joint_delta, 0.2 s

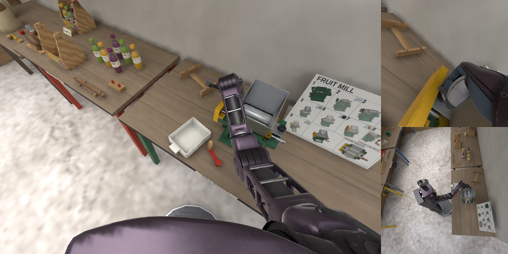R joints 37 -1 -14 73 -17 -80 42, 620 -127 202, 3 0 -100, 87 -49 2, 0, tips 18 37 68, 15 38 104, 5 37 62, -8 34 56, -18 33 50. Torso joints 839. Base. Head 4 58. Camera 117 6 746, 53 4 -85, 8 -100 0

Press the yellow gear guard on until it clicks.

R497500499488500499500500t500500500i499506502m500500500r500500500l500500500 T499 B500500500
